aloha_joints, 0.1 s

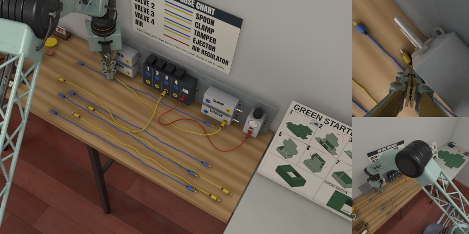R joints -10 49 83 -1 49 -23, 913 151 880, -1 -2 -100, 56 -83 1, 0. Torso joints 86. Base. Camera 33 -484 2098, 54 20 -82, 42 -91 5
[-0.175, 0.862, 1.447, -0.018, 0.848, -0.410, 0.00, 0.086, 0.000, 0.000, 0.000]

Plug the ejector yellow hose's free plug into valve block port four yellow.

[-0.169, 0.865, 1.463, -0.003, 0.816, -0.423, 0.00, 0.086, 0.000, 0.000, 0.000]
